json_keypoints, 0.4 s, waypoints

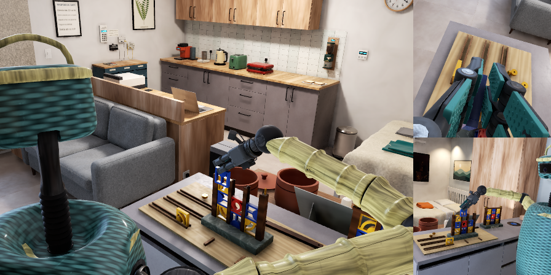R 685 -226 293, 43 64 -64, 83 -56 -1, 11. Base. Camera -429 -320 821, 93 12 -36, 15 -99 4
{"arm": {"points": [633.5, -303.2, 369.4, 671.8, -217.6, 293.0, 697.4, -235.0, 292.7]}, "base": [0.0, 0.0, 0.000]}

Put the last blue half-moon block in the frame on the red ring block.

{"arm": {"points": [642.7, -356.2, 401.1, 685.6, -273.8, 324.5, 702.3, -285.1, 324.3]}, "base": [0.1, 0.0, 0.000]}
